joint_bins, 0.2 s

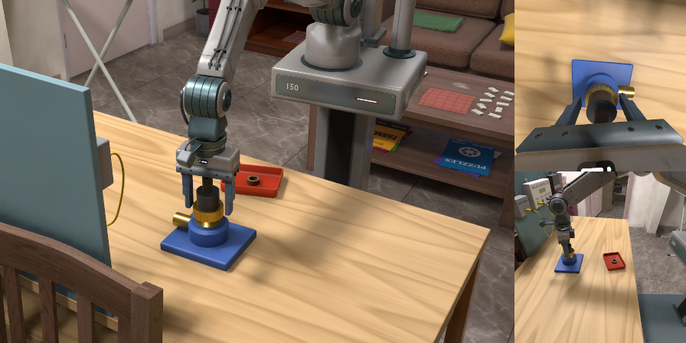R joints 10 62 17 61 -18 59 1, 727 -22 95, 0 0 -100, 12 -99 0, 70. Torso joints 556. Base. Camera 1674 485 787, -80 -34 -50, -40 92 1

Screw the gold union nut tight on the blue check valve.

128 129 128 127 129 129 127 163 128 128 128 128
